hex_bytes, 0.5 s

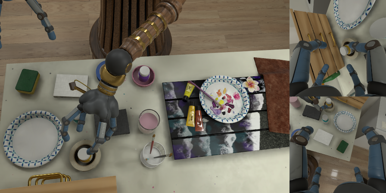R -340 677 492, 9 83 -55, -93 26 25, 195, tips 0 -110 179, 109 0 179, 0 109 179, -109 0 179. L -124 798 166, -37 60 -71, -42 56 71, 103, tips 0 61 179, 61 0 179, 0 -61 179, -61 0 179. Camera 922, 9 92 38, 100 -10 0

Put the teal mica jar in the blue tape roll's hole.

8007FF80080080080000080080080080080080080080080080080080086FC324427E38F3873787800800800800800800800800800800800800
